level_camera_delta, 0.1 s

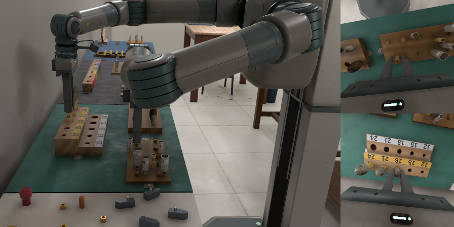R -308 415 1145, 0 100 0, 9 0 -100, 20. L -80 481 1081, 0 100 0, 9 0 -100, 30. Base. Camera 522, 2 34 94, 100 -5 0

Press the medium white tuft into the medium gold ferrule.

R500503501500500500480 L500500500500500500500 B500500500
